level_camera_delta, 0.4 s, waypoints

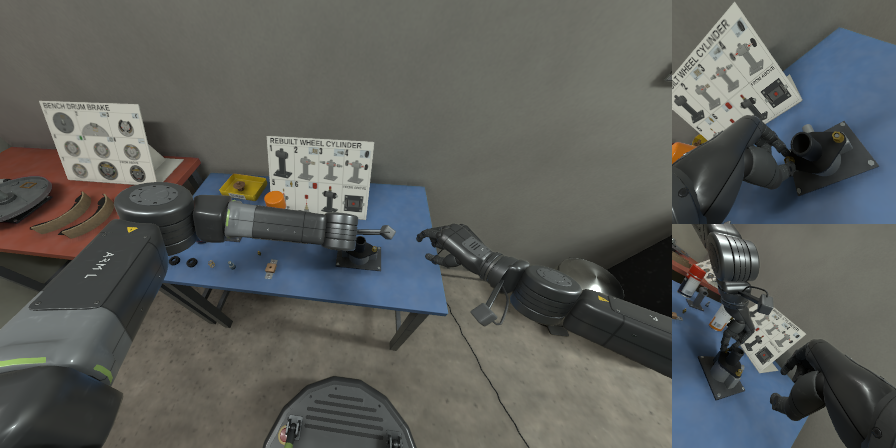R 206 455 302, -31 82 48, -44 -57 69, 19, tips 15 23 124, 15 70 125, 6 44 74, -10 40 66, -21 39 59. L 18 546 378, 0 100 1, -3 1 -100, 2, tips 16 -35 124, 16 -59 126, 7 -45 63, -10 -43 56, -22 -42 51. Base. Head 7 40. Camera 611, -2 77 64, 100 2 0

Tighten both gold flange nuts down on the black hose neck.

R500500500500500500499t500500500i500500500m500500500r500500500l500500499 L493478498503504498509t499508500i499492499m500501504r500502503l500501503 B500500500 E499500
